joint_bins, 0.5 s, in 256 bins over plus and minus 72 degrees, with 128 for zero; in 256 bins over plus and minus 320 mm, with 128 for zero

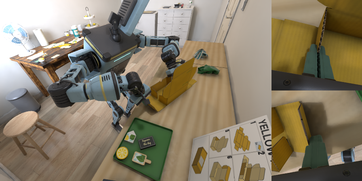R joints 136 49 -97 107 105 -71 65, 525 -172 61, 6 33 -94, -15 -93 -33, 0. L joints 118 42 -84 117 52 -79 68, 585 147 38, 60 -9 -80, -15 -99 -1, 2. Torso joints 279. Base. Camera 836 -555 594, -53 54 -66, 75 66 -7

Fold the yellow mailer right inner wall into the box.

126 128 127 129 126 130 128 96 128 128 128 128 128 128 128 0 128 128 128 128
